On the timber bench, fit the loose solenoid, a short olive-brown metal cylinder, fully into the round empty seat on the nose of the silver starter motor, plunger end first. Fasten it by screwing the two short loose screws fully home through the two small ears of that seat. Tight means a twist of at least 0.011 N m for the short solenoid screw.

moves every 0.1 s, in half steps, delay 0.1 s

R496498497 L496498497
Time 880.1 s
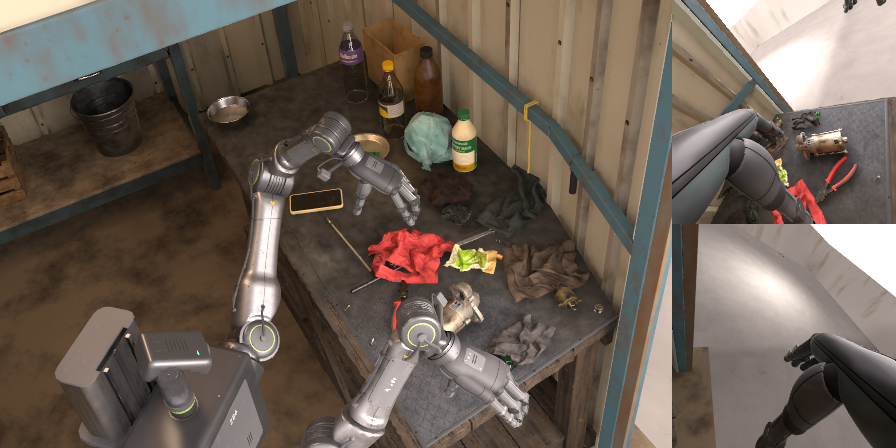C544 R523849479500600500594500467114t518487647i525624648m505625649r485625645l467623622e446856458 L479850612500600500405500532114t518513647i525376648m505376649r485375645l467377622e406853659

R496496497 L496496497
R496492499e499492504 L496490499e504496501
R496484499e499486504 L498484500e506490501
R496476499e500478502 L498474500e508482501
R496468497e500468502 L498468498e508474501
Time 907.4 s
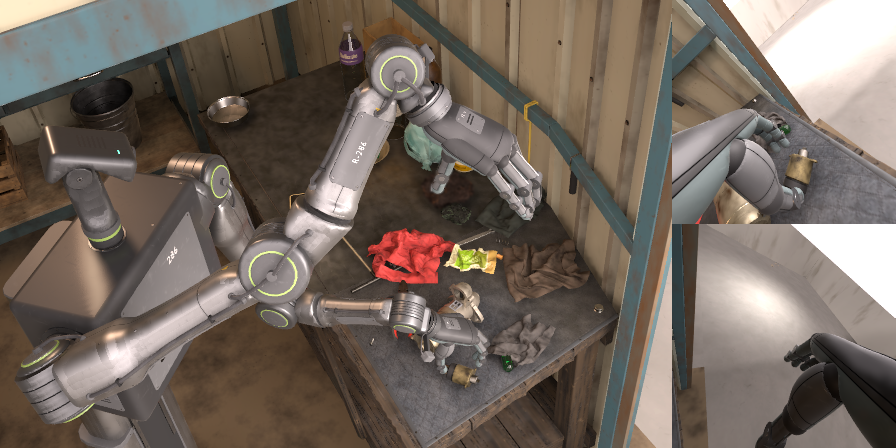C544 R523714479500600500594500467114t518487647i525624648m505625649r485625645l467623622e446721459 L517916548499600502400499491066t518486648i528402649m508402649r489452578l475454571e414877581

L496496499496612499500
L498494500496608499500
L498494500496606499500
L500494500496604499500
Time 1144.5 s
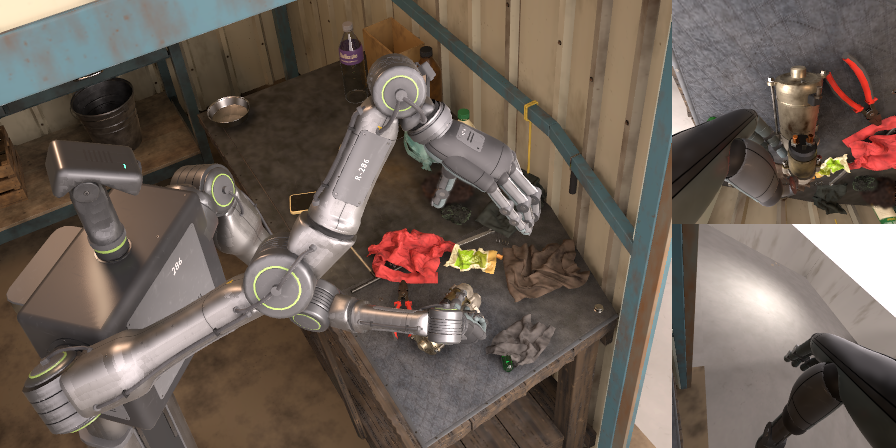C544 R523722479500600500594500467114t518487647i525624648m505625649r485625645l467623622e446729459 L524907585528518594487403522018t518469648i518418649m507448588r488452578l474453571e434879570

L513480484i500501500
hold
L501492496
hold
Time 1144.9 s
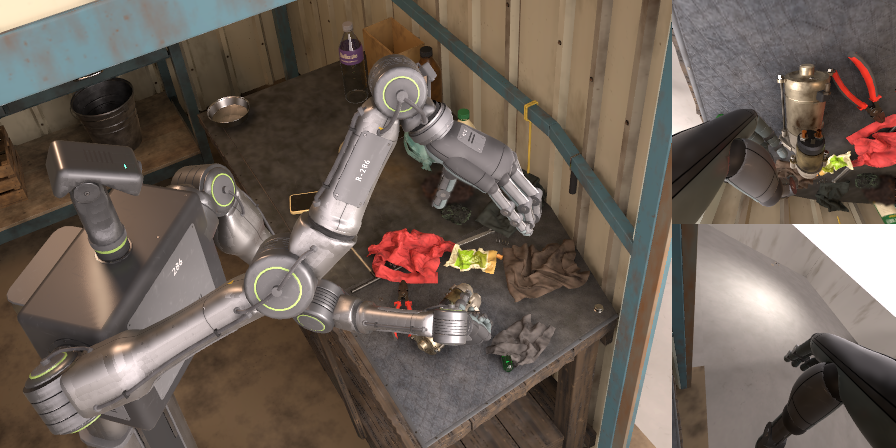C544 R524722479500600500594500467114t518487647i525624648m505625649r485625645l467623622e446729459 L526904583528518594487403522018t518469648i518419649m507448588r488452578l474453571e436878569

hold
hold
L498482498
L498468498
L493460503
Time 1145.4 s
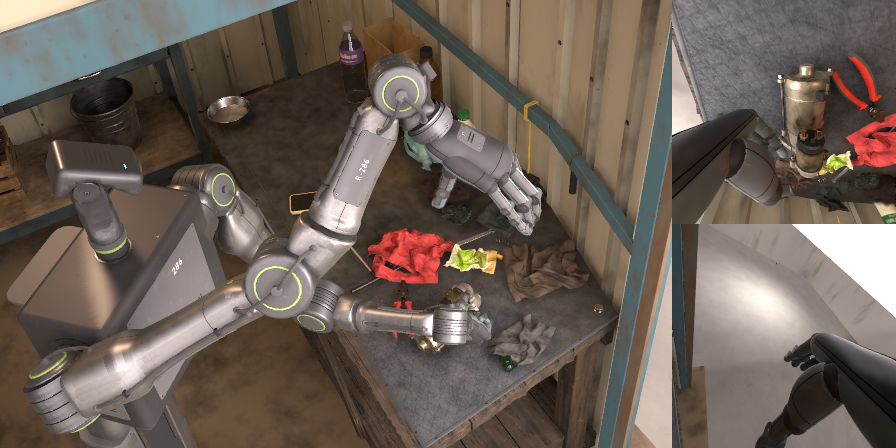C544 R524722479500600500594500467114t518487647i525624648m505625649r485625645l467623622e446729459 L526903583528518594487403522018t518469648i518419649m507448588r488452578l474453571e436878569

L486462512
L481476517
L479490519
L486506510
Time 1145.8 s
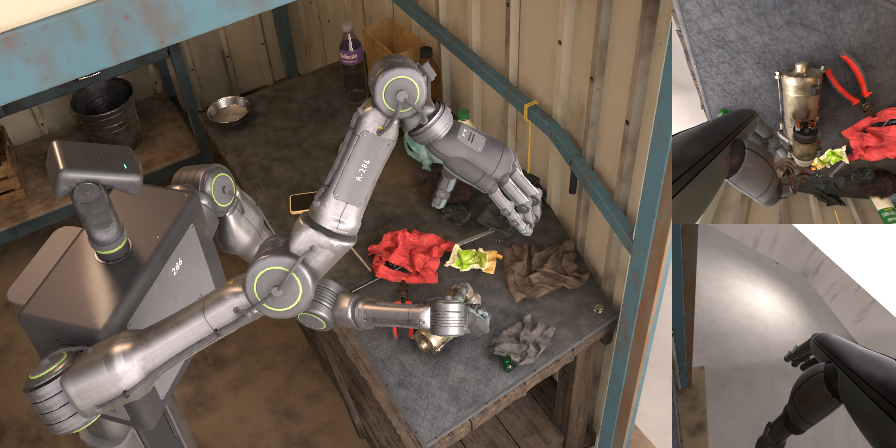C544 R523722479500600500594500467114t518487647i525624648m505625649r485625645l467623622e446729459 L524898585528518594487403523018t518469648i518419649m507448588r488452578l474453571e435878572

L496516499
L505518491
L508518487
L506518489
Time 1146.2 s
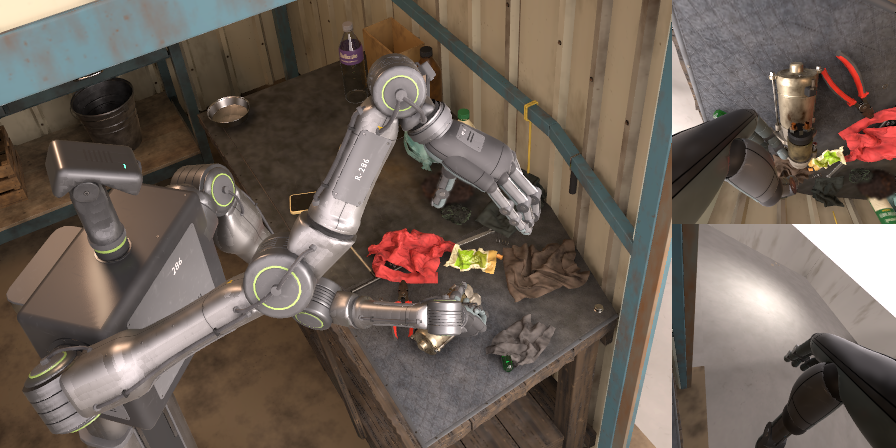C544 R523722479500600500594500467114t518487647i525624648m505625649r485625645l467623622e446729459 L524900585528518594487403522015t518469648i519424648m507448588r488452578l474453571e435878571

L501518494i499494501
L496520501i499494501
L491518509
L486518510
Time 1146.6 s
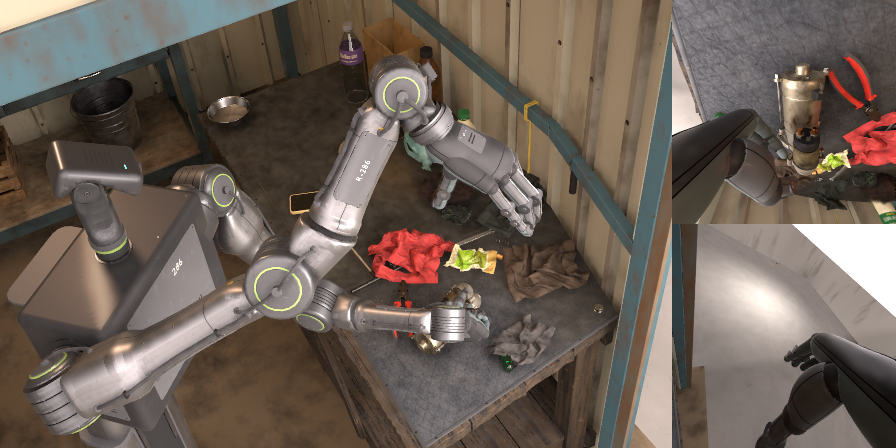C544 R524722479500600500594500467114t518487647i525624648m505625649r485625645l467623622e446729459 L525904584528518594487403522018t518469648i518418649m507448588r488452578l474453571e434878570

L486514510
L493510503i500501500
L501504494i500502500
L511492483
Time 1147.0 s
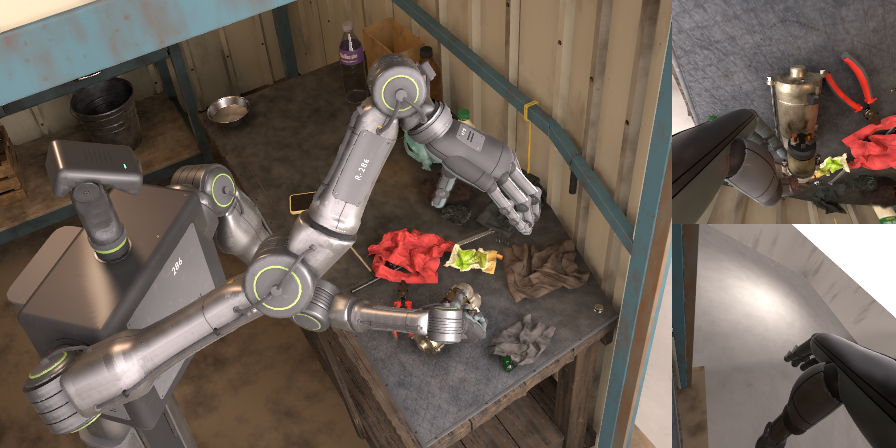C544 R523722479500600500594500467114t518487647i525624648m505625649r485625645l467623622e446729459 L523907586528518594487403522018t518469648i518418650m507448588r488452578l474453571e433879571

L515478478
L513464482
L508456489
L496456501
